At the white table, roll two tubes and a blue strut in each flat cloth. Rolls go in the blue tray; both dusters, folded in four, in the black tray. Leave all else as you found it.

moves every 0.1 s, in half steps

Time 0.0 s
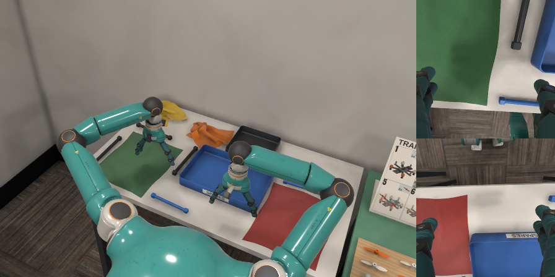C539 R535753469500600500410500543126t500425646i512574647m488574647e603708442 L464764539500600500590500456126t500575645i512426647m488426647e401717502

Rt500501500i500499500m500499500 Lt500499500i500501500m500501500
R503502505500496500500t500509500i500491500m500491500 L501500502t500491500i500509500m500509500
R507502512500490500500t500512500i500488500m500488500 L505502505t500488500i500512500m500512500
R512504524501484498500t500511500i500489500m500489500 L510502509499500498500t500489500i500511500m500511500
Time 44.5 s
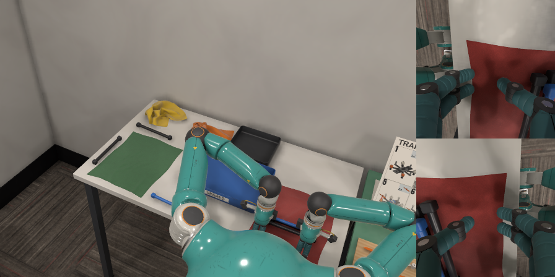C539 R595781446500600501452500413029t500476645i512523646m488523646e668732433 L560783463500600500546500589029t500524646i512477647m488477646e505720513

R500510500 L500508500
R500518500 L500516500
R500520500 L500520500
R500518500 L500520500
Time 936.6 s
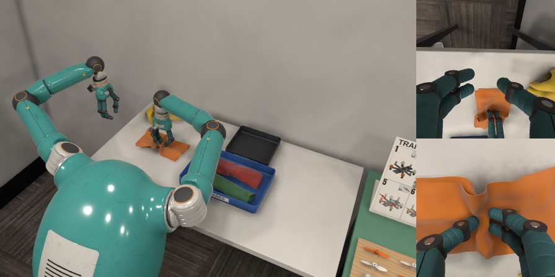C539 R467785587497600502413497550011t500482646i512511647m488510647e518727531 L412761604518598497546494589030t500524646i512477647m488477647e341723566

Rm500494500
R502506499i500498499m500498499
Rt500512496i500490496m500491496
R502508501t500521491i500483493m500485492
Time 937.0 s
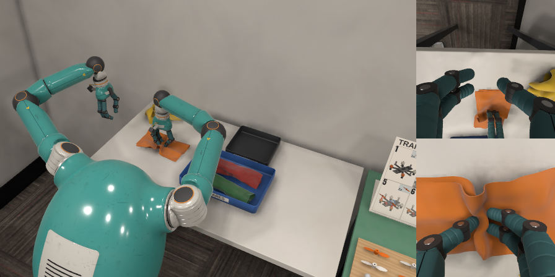C539 R467786587498600502413497550005t500485645i512508646m488506646e519727531 L412761604518598497546494589030t500524646i512477647m488477647e341723566

Rt500527486i500479490m500480489
R500504500t500522488m500483491
Rt500521489
R500506500
hold
hold
hold
hold
R500508500
hold
R500506500
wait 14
R500498500
R500494500
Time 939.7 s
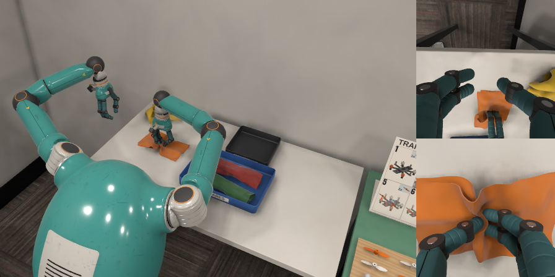C539 R467786587498600501413497550000t500489643i512504644m488504645e518727531 L412761604518598497546494589030t500524646i512477647m488477647e341723566

R500490500
R500484500
R500480500
R502478501
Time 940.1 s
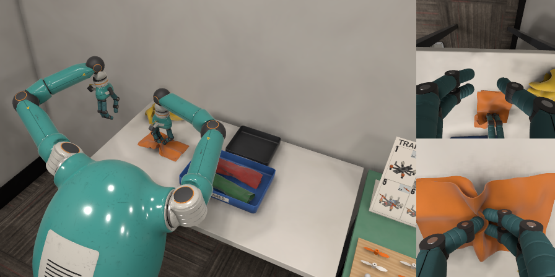C539 R467783587498600501413497550000t500489643i512504644m488504645e518726531 L412761604518598497546494589030t500524646i512477647m488477647e341723566

R502476501
R500476500
R498476499
R500474500499500498500
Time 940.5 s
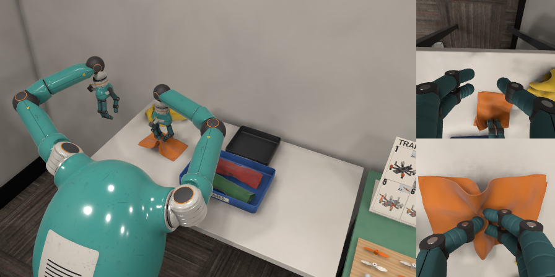C539 R467778587498600501413497550000t500489643i512504644m488504645e518723530 L412761604518598497546494589030t500524646i512477647m488477647e341723566

R500472500
R498472499
R500472500
R500472500
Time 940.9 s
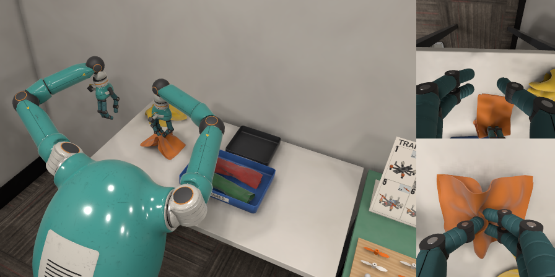C539 R467772587499600501413498550000t500489643i512504644m488504645e517720530 L412761604518598497546494589030t500524646i512477647m488477647e341723566

R500472500
R500472500
R500472500
R500472500498500499500e490480497
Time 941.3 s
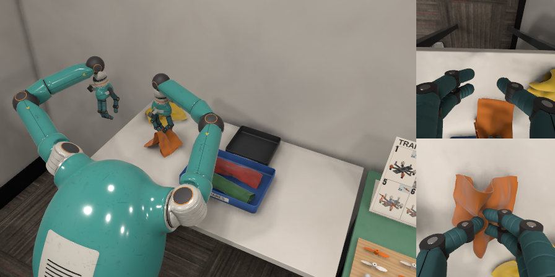C539 R467766587499600501413498550000t500489643i512504644m488504645e516717530 L412761604518598497546494589030t500524646i512477647m488477647e341723566

R500474500
R500474500
R500474500501500498500
R500476500
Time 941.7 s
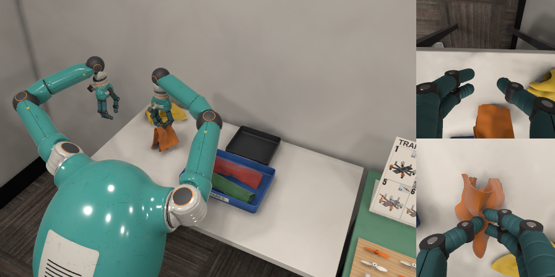C539 R467760587499600500413499550000t500489643i512504644m488504645e514714529 L412761604518598497546494589030t500524646i512477647m488477647e341723566

R500478500
R500478500
R500480500
R500482500
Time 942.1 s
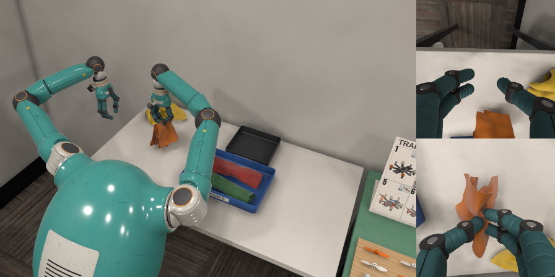C539 R467755587500600500413499550000t500489643i512504644m488504645e513711529 L412761604518598497546494589030t500524646i512477647m488477647e341723566

R500484500498500499500
R500486500
hold
R500496500
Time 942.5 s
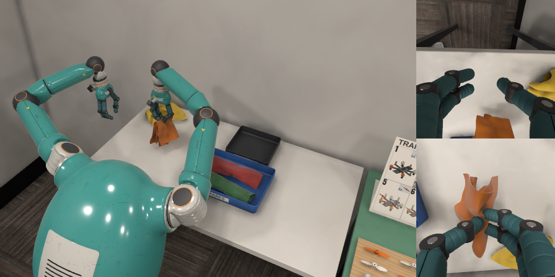C539 R467752587500600500413500550000t500489643i512504644m488504645e511710529 L412761604518598497546494589030t500524646i512477647m488477647e341723566

hold
hold
hold
hold
hold
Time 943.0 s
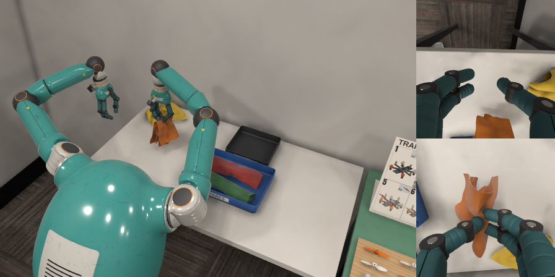C539 R467752587500600500413500550000t500489643i512504644m488504645e511710529 L412761604518598497546494589030t500524646i512477647m488477647e341723566

hold
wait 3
R509500507502500501500
R518500511
R525500513504500499500
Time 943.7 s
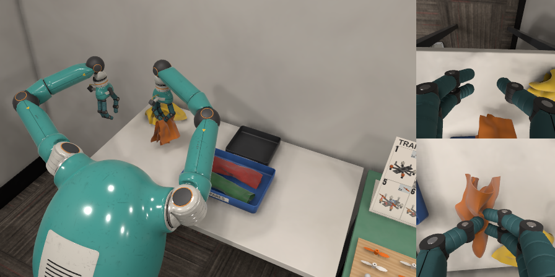C539 R470752588500600501413499550000t500489643i512504644m488504645e512710529 L412761604518598497546494589030t500524646i512477647m488477647e341723566

R527498514
R529498515504498499500
R533498516
R535500516504500499500
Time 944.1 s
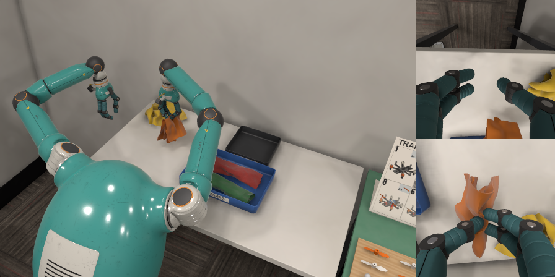C539 R476752591500600504413498549000t500489643i512504644m488504645e515711528 L412761604518598497546494589030t500524646i512477647m488477647e341723566

R537500517506500500500e521494493
R539498515
R539496515504498499500
R541500516506498500500
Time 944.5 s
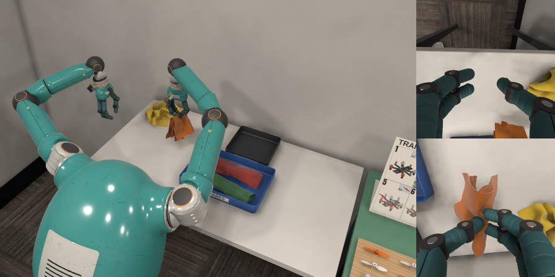C539 R485751595500600508413497548000t500489643i512504644m488504645e519710527 L412761604518598497546494589030t500524646i512477647m488477647e341723566

R544500515506500500500
R544500513506500500500
R544500513506498500500
R545500511506498500500
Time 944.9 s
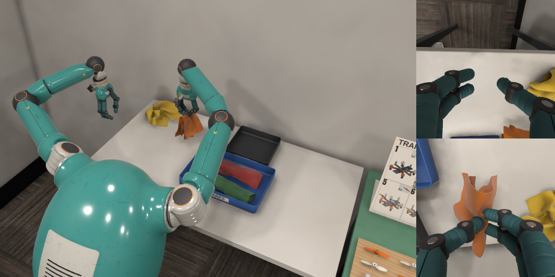C539 R494751598500599512412494547000t500489643i512504644m488504645e524711525 L412761604518598497546494589030t500524646i512477647m488477647e341723566

R545500511506500500500
R545500509506500500500
R543500508506498502500
R546500507
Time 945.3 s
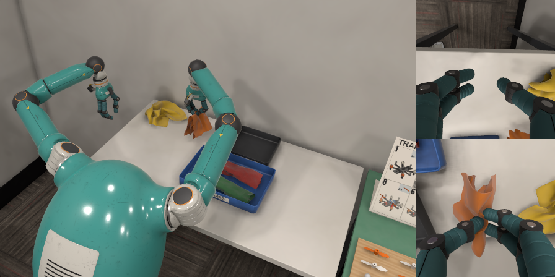C539 R504751600499599517412492546000t500489643i512504644m488504645e530712523 L412761604518598497546494589030t500524646i512477647m488477647e341723566

R546504505504500501500
R545506502506500502500
R543506502506498502500e532504482
R545506502505498504500e530502482
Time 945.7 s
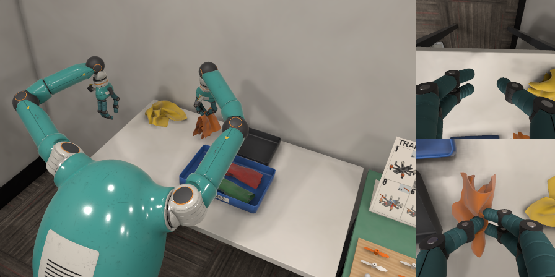C539 R512752600498598520412489546000t500489643i512504644m488504645e536713520 L412761604518598497546494589030t500524646i512477647m488477647e341723566

R543508502
R542510499503500503500
R538510498506498502500
R538510498506498502500
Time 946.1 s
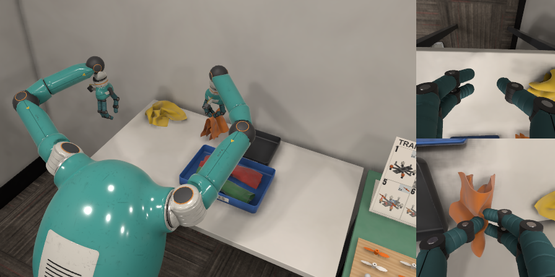C539 R521754601496597523412486544000t500489643i512504644m488504645e542715517 L412761604518598497546494589030t500524646i512477647m488477647e341723566

R536510498
R534508497504500501500
R530508498
R528508498501500502500
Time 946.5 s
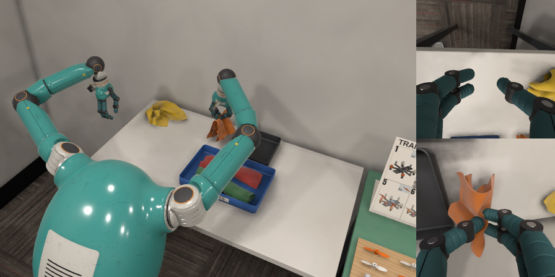C539 R528756600495597525412484544000t500489643i512504644m488504645e547717514 L412761604518598497546494589030t500524646i512477647m488477647e341723566

R521506498501498502500
R513504498
hold
R500500500
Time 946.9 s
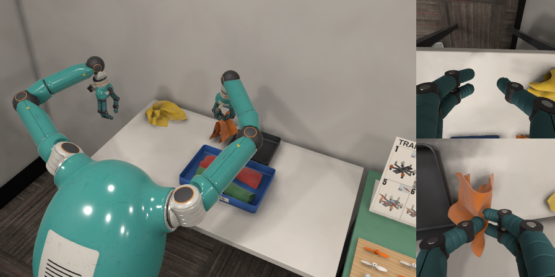C539 R531757600494596526411483543000t500489643i512504644m488504645e549718513 L412761604518598497546494589030t500524646i512477647m488477647e341723566

hold
hold
R500500500
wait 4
R505502495
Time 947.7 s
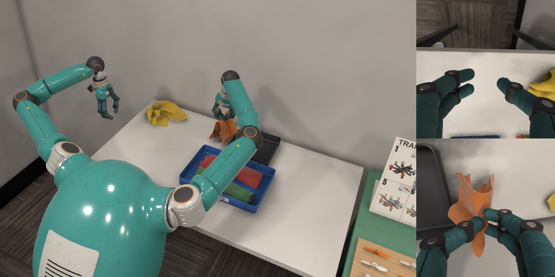C539 R531757600494596526411483543000t500489643i512504644m488504645e549718513 L412761604518598497546494589030t500524646i512477647m488477647e341723566

R511504491501500502500
R516504488
R519506485499500502500
R521506485499500502500
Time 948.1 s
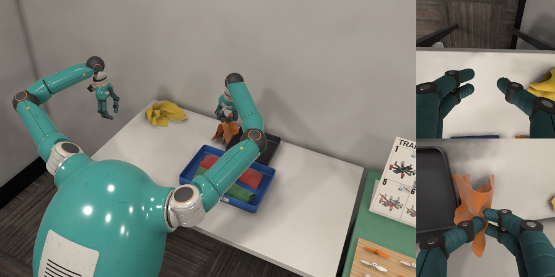C539 R535758597492596526412481543000t500489643i512504645m488504645e552719510 L412761604518598497546494589030t500524646i512477647m488477647e341723566

R523506484499500504500
R523506484e518502482
R525508484499500504500e518500480
R529506485501500502500 Le500500500
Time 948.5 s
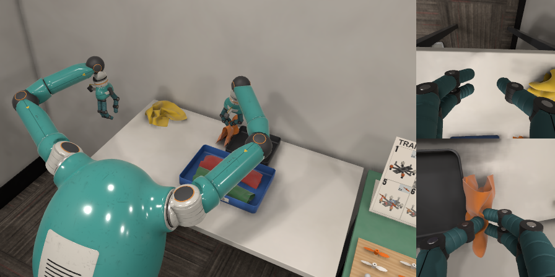C539 R540759593490596526412479543000t500489643i512504645m488504645e556719506 L412761604518598497546494589030t500524646i512477647m488477647e341723565

R531506486
R532510484499500502500
R531502486e514494479
R532510484499500502500e514496479
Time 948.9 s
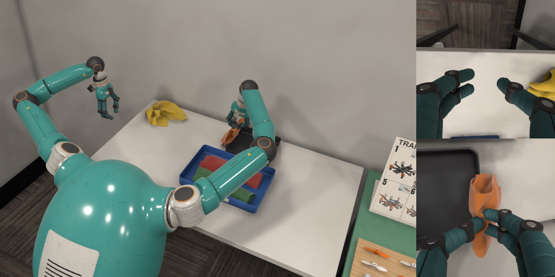C539 R547761590489596527412478543000t500489643i512504645m488504645e560721502 L412761604518598497546494589030t500524646i512477647m488477647e341723566

R531510486e516506482 Le502498501
R531514486499500504500
R529514485
R527522485499500504500
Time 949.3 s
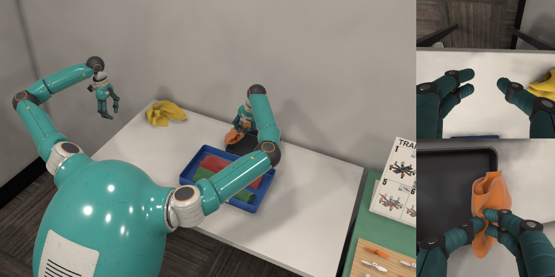C539 R553764587487596526413476543000t500489643i512504645m488504645e563722499 L412761604518598497546494589030t500524646i512477647m488477647e341723566

R527520487499500504500
R526524489499500504500
R526524489499498504500
R524522488
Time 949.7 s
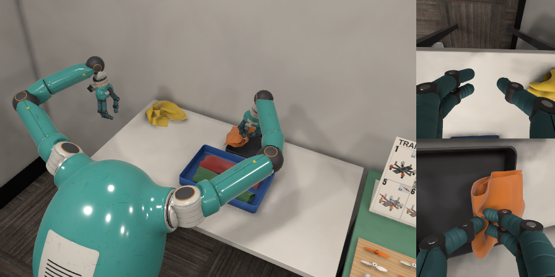C539 R559769584484595525413474542000t500489643i512504645m488504645e565725496 L412761604518598497546494589030t500524646i512477647m488477647e341723566

R522520490499500502500
R519520491499500502500
R519520491501500504500
R517518492
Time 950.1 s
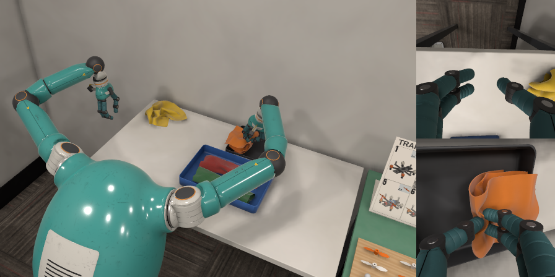C539 R563773582482595526414472542000t500489643i512504645m488504645e567728494 L412761604518598497546494589030t500524646i512477647m488477647e341723566

R515518492499500502500
R512516493499500502500
R512512495
R507508496
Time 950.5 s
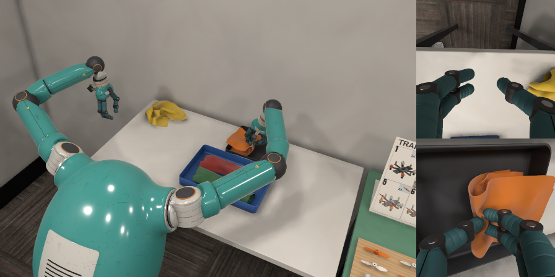C539 R566776581481595526414471542000t500489643i512504645m488504645e568730493 L412761604518598497546494589030t500524646i512477647m488477647e341723566

R502502499
hold
hold
hold
R500502500
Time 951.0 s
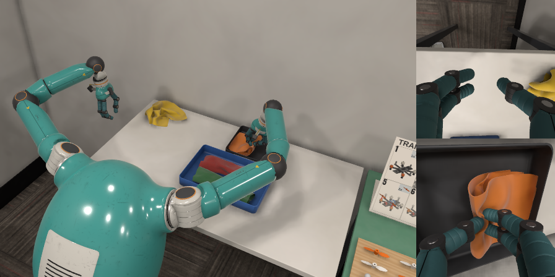C539 R566777581481595526414471542000t500489643i512504645m488504645e568730493 L412761604518598497546494589030t500524646i512477647m488477647e341723566

R502504499499500502500
R507508498
R507508498499498502500
R507508498
